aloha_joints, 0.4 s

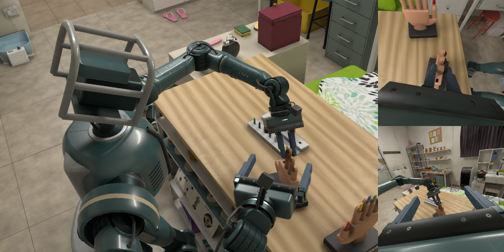R joints 50 85 -23 125 -39 34 -41, 411 -196 1241, 50 86 -7, 86 -49 13, 110. L joints 92 43 -94 91 -65 58 -43, 524 92 967, 8 -60 -79, -99 -12 -1, 22. Torso joints 363. Base. Camera 242 -760 1878, -1 75 -66, 99 -7 -10
[1.604, 0.750, -1.635, 1.584, -1.127, 1.009, -0.747, 0.20, 0.867, 1.490, -0.399, 2.177, -0.687, 0.585, -0.715, 1.00, 0.363, 0.000, 0.000, 0.000]

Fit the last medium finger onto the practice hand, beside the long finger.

[1.606, 0.750, -1.635, 1.586, -1.129, 1.010, -0.745, 0.28, 0.867, 1.490, -0.399, 2.178, -0.687, 0.585, -0.715, 1.00, 0.363, 0.000, 0.000, 0.000]
